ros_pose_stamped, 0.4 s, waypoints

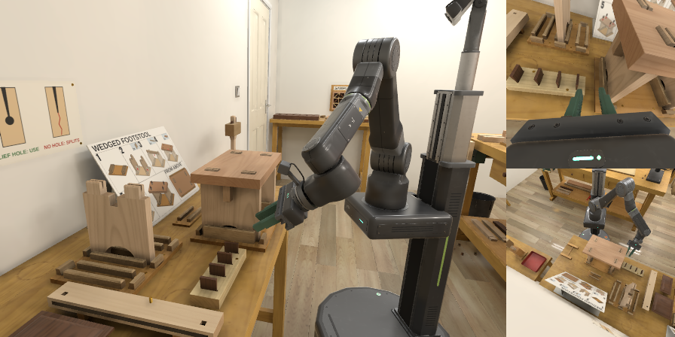R 572 356 110, 71 -37 -60, -23 -92 30, 30. Base. Camera 643 1052 441, -7 -96 -27, -100 7 1
pose: {position: {x: 0.5718, y: 0.3558, z: 0.1097}, orientation: {x: 0.894, y: -0.045, z: 0.404, w: 0.189}}
gripper: {position: 0.0300}
base: {forward: 0.0000, left: 0.0000, turn_left: 0.000}

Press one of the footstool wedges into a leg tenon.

pose: {position: {x: 0.6154, y: 0.3652, z: 0.0780}, orientation: {x: 0.912, y: -0.147, z: 0.378, w: 0.061}}
